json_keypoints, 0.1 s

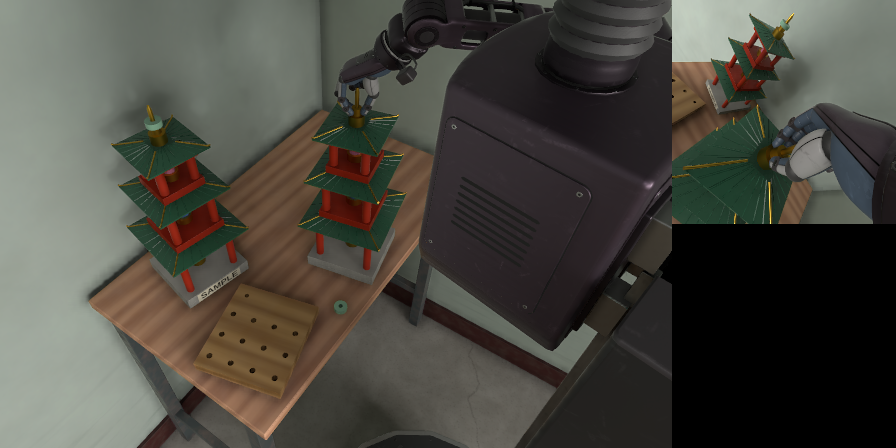R 459 -205 1173, 4 -6 -100, 87 49 1, 10, tips 12 29 104, 20 50 105, 5 52 105, -8 36 47, -18 35 43. Base. Camera -63 350 1703, 49 -47 -74, -69 -72 0
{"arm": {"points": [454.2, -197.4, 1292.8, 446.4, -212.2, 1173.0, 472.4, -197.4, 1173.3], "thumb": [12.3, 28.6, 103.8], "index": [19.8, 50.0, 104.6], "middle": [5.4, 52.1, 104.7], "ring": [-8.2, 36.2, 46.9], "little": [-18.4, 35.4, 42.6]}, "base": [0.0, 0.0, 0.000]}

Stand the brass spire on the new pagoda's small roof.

{"arm": {"points": [455.5, -197.6, 1291.3, 446.1, -213.1, 1171.6, 473.9, -197.4, 1171.7], "thumb": [12.3, 26.6, 103.8], "index": [19.8, 52.0, 104.5], "middle": [5.4, 54.1, 104.7], "ring": [-8.3, 36.0, 46.8], "little": [-18.2, 35.4, 42.6]}}
